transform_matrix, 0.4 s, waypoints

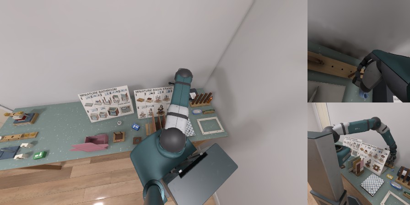R 501 -457 66, -23 24 -94, 64 -69 -33, 0, tips 18 36 106, 19 55 108, 7 44 64. Base. Head -32 56. Camera 0 135 948, 47 -30 -83, -53 -85 0
matrix: 0.733 0.642 -0.226 0.501 0.680 -0.692 0.242 -0.457 -0.001 -0.331 -0.944 0.066; gripper: 0.000; thumb: 0.018 0.036 0.106; index: 0.019 0.055 0.108; middle: 0.007 0.044 0.064
base: 0.000 0.000 0.000
head: -0.564 0.974

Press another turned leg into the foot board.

matrix: 0.733 0.642 -0.225 0.502 0.680 -0.692 0.242 -0.457 0.000 -0.331 -0.944 0.087; thumb: 0.019 0.042 0.103; index: 0.021 0.048 0.104; middle: 0.007 0.044 0.063
base: 0.000 0.000 0.001
